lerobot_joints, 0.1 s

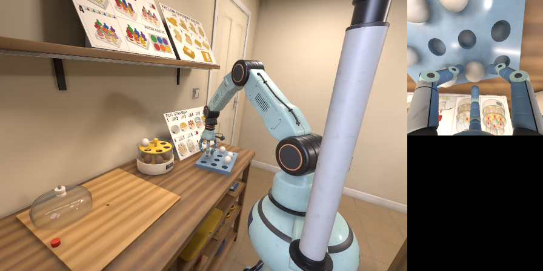R joints 33 44 88 3 44 -92, 472 -314 63, 1 -1 -100, 55 83 0, 49, tips 0 -32 147, 29 17 146, -29 16 146. Torso joints 317. Base. Camera 22 619 540, 43 -83 -34, -87 -49 8
{"j1.pos": 33.2, "j2.pos": 44.4, "j3.pos": 87.9, "j4.pos": 3.4, "j5.pos": 43.6, "j6.pos": -92.2, "grip.pos": 35, "thumb_x.pos": 0.0, "thumb_y.pos": -31.9, "thumb_z.pos": 146.5, "index_x.pos": 28.5, "index_y.pos": 16.8, "index_z.pos": 146.4, "middle_x.pos": -28.5, "middle_y.pos": 16.4, "middle_z.pos": 146.1, "t1.pos": 317.0, "forward.pos": 0.0, "left.pos": 0.0, "turn_left.pos": 0.0}

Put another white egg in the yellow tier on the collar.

{"j1.pos": 33.1, "j2.pos": 45.7, "j3.pos": 88.0, "j4.pos": 3.5, "j5.pos": 42.0, "j6.pos": -92.1, "grip.pos": 29, "thumb_x.pos": 0.0, "thumb_y.pos": -27.0, "thumb_z.pos": 146.5, "index_x.pos": 24.6, "index_y.pos": 13.9, "index_z.pos": 146.4, "middle_x.pos": -25.6, "middle_y.pos": 14.5, "middle_z.pos": 146.1, "t1.pos": 317.1, "forward.pos": 0.0, "left.pos": -0.2, "turn_left.pos": 0.0}
